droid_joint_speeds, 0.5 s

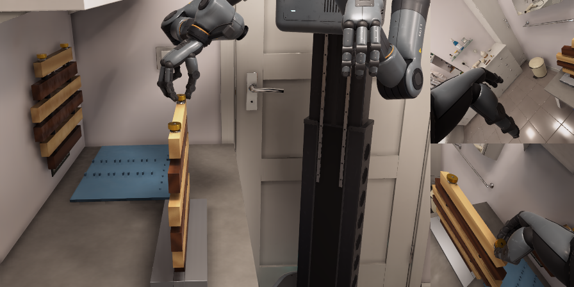R joints 25 53 -45 128 18 -101 92, 510 -203 357, 0 1 -100, 83 -55 0, 18, tips 16 28 123, 25 63 125, 6 63 124, -14 43 57. L joints 20 8 -12 128 -11 -115 30, 509 216 464, 0 0 -100, -94 -33 0, 96, tips 17 13 122, 29 -106 123, 6 -107 125, -18 -107 121. Torso joints 898. Camera 1424 490 627, -79 -51 -33, -54 84 -2

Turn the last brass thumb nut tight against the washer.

[0.05, -0.14, -0.01, -0.09, -0.03, -0.24, 0.21, 0.96, 0.000, -0.002, 0.000, 0.000, 0.000, 0.000, 0.000, 0.000, 0.000, 0.000, 0.000, 0.000, 0.00, 0.00, 0.00, 0.00, 0.00, 0.00, 0.00, 0.00, 0.000, 0.000, 0.000, 0.000, 0.000, 0.000, 0.000, 0.000, 0.000, 0.000, 0.000, 0.000, 0.000]
